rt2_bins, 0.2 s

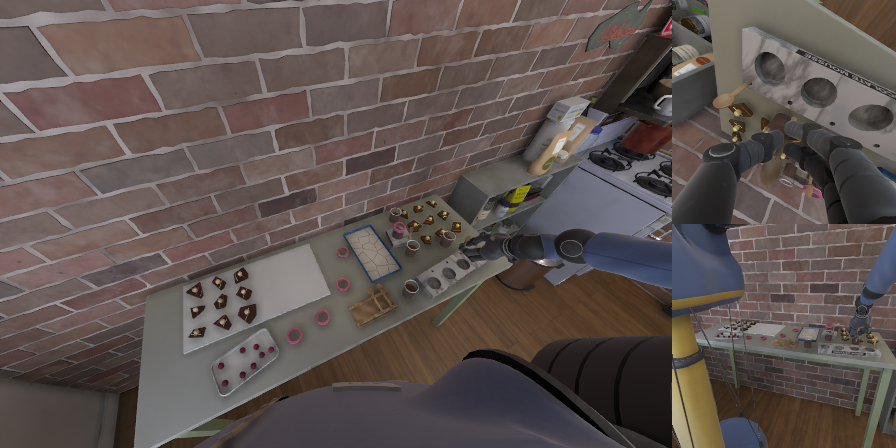R 563 -649 112, 60 5 -79, -51 79 -33, 0, tips 0 -12 177, 15 10 178, -15 11 179. Base. Camera 127 -27 883, 64 -12 -76, -19 -98 -1

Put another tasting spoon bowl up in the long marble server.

0 130 118 118 130 122 129 255 128 128 128 128 128 128 128 128 128 128 128 128
